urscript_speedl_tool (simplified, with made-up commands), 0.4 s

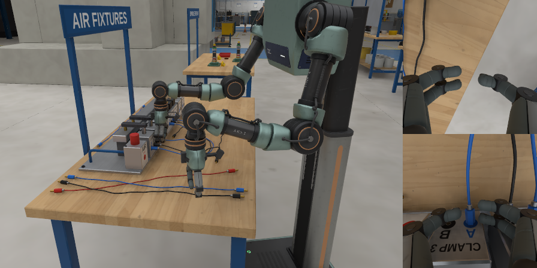R -180 550 1320, 0 100 -1, -15 -1 -99, 24, tips 0 -21 130, 12 20 131, -12 20 131. L -19 503 811, 0 100 0, 18 0 -98, 23, tips 0 21 129, 12 -20 130, -12 -20 131. Base. Camera 584, 0 37 93, 100 1 0

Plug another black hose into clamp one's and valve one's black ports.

right: speedl(in_tool([0.001, 0.001, -0.036, 0.00, 0.00, 0.00]), a=5)
right: rq_move(207)
right: set_thumb([0.000, 0.000, 0.000])
right: set_index([0.000, 0.000, 0.000])
right: set_middle([0.000, 0.000, 0.000])
left: speedl(in_tool([0.000, 0.000, 0.000, 0.00, 0.00, 0.00]), a=5)
left: rq_move(208)
left: set_thumb([0.000, 0.000, 0.000])
left: set_index([0.000, 0.000, 0.000])
left: set_middle([0.000, 0.000, 0.000])
set_base([0.000, 0.000, 0.000])
